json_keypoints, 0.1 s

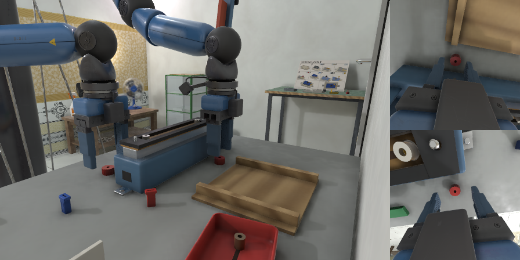R 320 -176 39, 0 0 -100, -38 -93 0, 68. L 542 -65 39, 0 0 -100, -38 -92 0, 44. Base. Camera 601 -612 224, -20 95 -25, 98 21 1
{"right": {"points": [319.5, -175.8, 159.3, 336.3, -134.7, 39.4, 303.2, -216.3, 39.2]}, "left": {"points": [542.1, -65.2, 159.0, 530.0, -94.2, 38.9, 554.3, -35.2, 39.1]}, "base": [0.0, 0.0, 0.000]}

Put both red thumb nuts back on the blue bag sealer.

{"right": {"points": [319.6, -175.9, 144.0, 331.2, -147.7, 24.1, 308.6, -203.4, 23.9]}, "left": {"points": [542.2, -66.2, 143.7, 530.9, -93.4, 23.6, 553.6, -38.1, 23.8]}, "base": [0.1, -0.1, 0.000]}
